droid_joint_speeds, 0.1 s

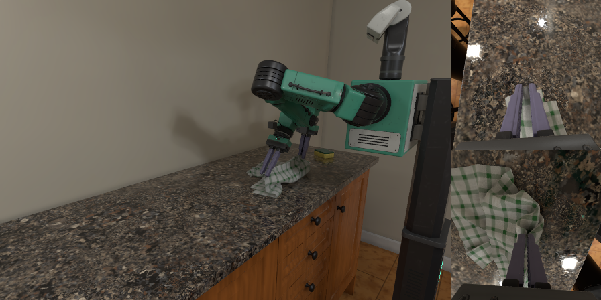R joints 86 55 -93 139 78 -82 -6, 374 -92 90, 10 9 -99, -99 0 -10, 5. L joints 112 38 -126 136 84 -97 6, 364 204 87, 8 56 -82, 99 0 10, 12. Torso joints 828. Camera -171 1014 405, 65 -72 -24, -75 -67 0

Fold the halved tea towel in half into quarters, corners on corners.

[-0.20, -0.02, -0.17, 0.01, -0.35, 0.13, 0.09, 0.92, -0.20, -0.09, -0.14, -0.06, -0.20, 0.09, 0.13, 0.93, -0.002]
